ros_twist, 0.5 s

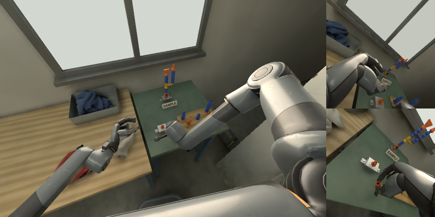R 460 -127 865, -10 -15 -98, 99 -6 -9, 0, tips 17 38 124, 25 65 124, 6 35 77, -13 41 67. L 488 68 995, 34 -92 -18, -94 -35 0, 33, tips 17 -22 124, 26 -72 125, 6 -72 125, -13 -40 67. Base. Head -10 51. Camera 125 -13 1542, 62 -11 -78, -17 -98 0

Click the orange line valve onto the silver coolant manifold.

right_twist: {linear: {x: 0.015, y: -0.014, z: 0.002}, angular: {x: 0.62, y: 0.10, z: 0.22}}
right_gripper: {position: 0.000}
right_thumb: {thumb_x: 0.000, thumb_y: 0.000, thumb_z: 0.000}
right_index: {index_x: 0.000, index_y: 0.000, index_z: 0.000}
right_middle: {middle_x: 0.000, middle_y: 0.000, middle_z: 0.000}
right_ring: {ring_x: 0.000, ring_y: 0.000, ring_z: 0.000}
left_twist: {linear: {x: 0.000, y: 0.000, z: 0.000}, angular: {x: 0.00, y: 0.00, z: 0.00}}
left_gripper: {position: 0.033}
left_thumb: {thumb_x: 0.000, thumb_y: 0.000, thumb_z: 0.000}
left_index: {index_x: 0.000, index_y: 0.000, index_z: 0.000}
left_middle: {middle_x: 0.000, middle_y: 0.000, middle_z: 0.000}
left_ring: {ring_x: 0.000, ring_y: 0.000, ring_z: 0.000}
cmd_vel: {linear: {x: 0.000, y: 0.000}, angular: {z: 0.000}}
head: {pan: 0.00, tilt: 0.00}
